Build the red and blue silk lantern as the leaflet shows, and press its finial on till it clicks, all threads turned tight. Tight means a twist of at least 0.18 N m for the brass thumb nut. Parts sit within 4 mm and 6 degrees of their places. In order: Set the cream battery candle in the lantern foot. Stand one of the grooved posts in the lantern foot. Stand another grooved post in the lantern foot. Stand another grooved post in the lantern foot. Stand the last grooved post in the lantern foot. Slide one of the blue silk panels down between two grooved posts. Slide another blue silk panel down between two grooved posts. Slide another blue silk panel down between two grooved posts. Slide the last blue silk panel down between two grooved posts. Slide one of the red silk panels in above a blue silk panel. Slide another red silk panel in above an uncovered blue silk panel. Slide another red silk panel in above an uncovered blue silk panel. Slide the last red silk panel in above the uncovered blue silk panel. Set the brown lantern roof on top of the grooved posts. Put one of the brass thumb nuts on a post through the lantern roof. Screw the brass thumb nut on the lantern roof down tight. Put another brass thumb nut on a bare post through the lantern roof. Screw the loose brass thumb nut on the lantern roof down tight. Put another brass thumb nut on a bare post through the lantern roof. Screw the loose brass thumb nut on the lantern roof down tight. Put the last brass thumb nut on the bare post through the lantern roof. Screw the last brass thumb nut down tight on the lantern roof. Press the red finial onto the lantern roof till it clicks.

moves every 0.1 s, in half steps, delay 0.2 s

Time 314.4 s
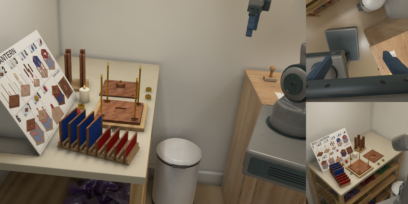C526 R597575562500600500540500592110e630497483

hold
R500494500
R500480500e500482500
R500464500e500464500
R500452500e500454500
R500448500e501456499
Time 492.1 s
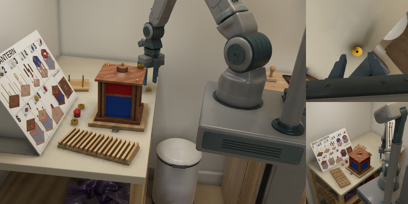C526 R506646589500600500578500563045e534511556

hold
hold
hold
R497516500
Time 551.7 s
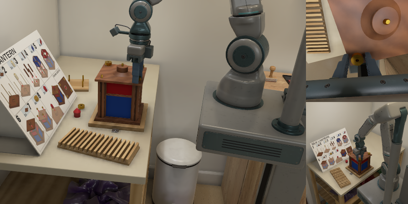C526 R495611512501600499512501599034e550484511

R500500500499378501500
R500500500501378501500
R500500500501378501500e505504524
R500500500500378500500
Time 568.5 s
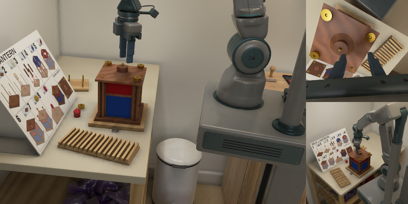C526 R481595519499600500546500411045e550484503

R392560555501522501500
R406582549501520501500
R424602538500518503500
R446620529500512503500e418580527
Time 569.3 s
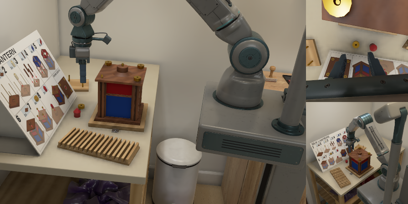C526 R444628537501600500519500402045e507513512

R499552499
R501524499
hold
R500500500500502500500
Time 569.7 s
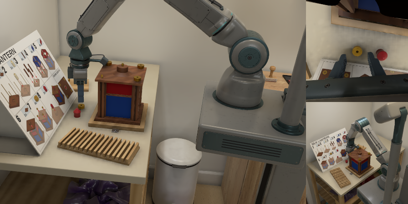C526 R442646538500600500519500402045e499524514

hold
hold
R500516500
R499532499
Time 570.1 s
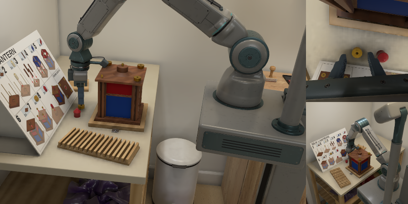C526 R442647538500600501518500402045e499525514

R499538499
R499532499
R500520500
hold
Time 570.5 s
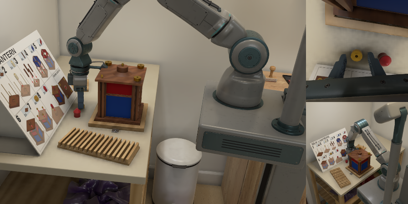C526 R442651537500600500518500402045e497528515

hold
R501498501500500500460
R501500501500500500460
R500500500500500500460
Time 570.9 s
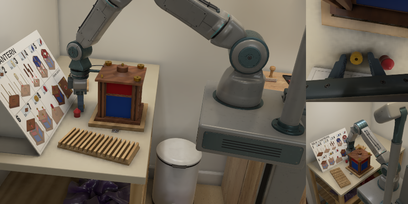C526 R442655537500600500518500402045e496530515

R500500500500500500490
R500500500500500500490
R500500500500500500490
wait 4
R500482500
R500460500
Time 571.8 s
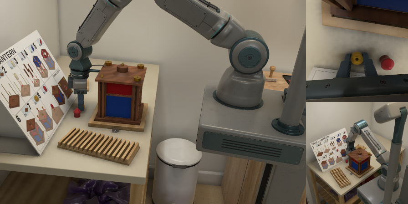C526 R442655537500600500518500402025e496530515

R500430500
R501406499500496500500
R504386496500480500500
R507380495500462500500e555430502
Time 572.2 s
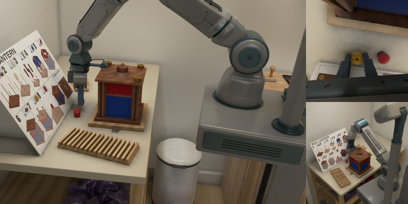C526 R442647538500600501518501402025e498525514

R510396493500444500500
R511418491499432499500
R509442487499426499500
R508456488499424499500
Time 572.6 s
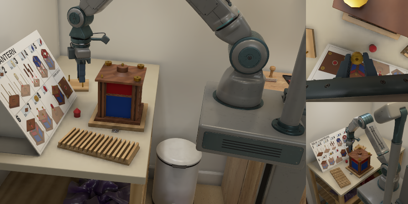C526 R443625537499600501537501407025e509510513

R509468490501422499500
R511472488500422500500
R511474488500422500500
R512474490500424500500
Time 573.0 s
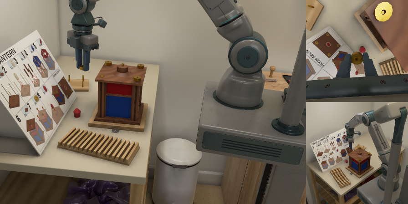C526 R445613534500600500584500446025e516504516

R511476488499424499500
R511476488499422499500e522488520
R511476488500422500500e523488519
R512474490500424500500e522488515
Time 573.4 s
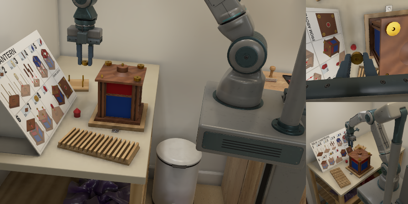C526 R448607531500600500600500501025e521501519

R511474488500424500500e520490513
R511478488500422500500
R511484488500422500500
R511486488500422497500
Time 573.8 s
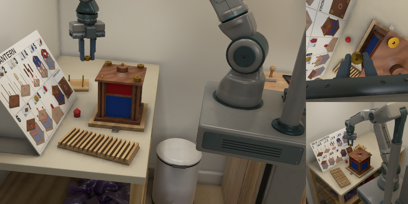C526 R450602529500600499584501555025e526498522

R511488488500422497500
R509490490500424500500
R512492490500424500500
R512494490500422500500
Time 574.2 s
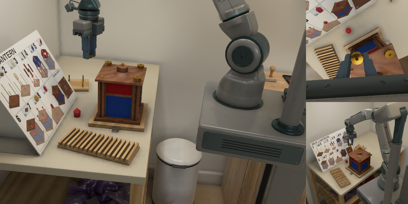C526 R452599526501600499540500592025e529497525

R511496488500422500500
R511494488500424500500
R511494488499424499500e511500521
R511494488499422499500e511502524
